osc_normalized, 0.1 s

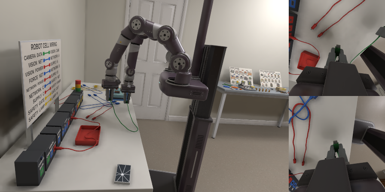R 364 -72 883, 1 1 -100, -93 -36 -1, 15. L 453 82 941, 0 -1 -100, -85 -53 1, 15. Base. Camera 197 1166 1322, 3 -96 -29, -99 -7 12

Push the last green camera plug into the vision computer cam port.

[0.023, -0.081, 0.116, -0.012, -0.007, 0.096, 0.99, -0.051, 0.129, 0.081, -0.002, -0.003, 0.100, 0.99, 0.000, 0.000, 0.000]
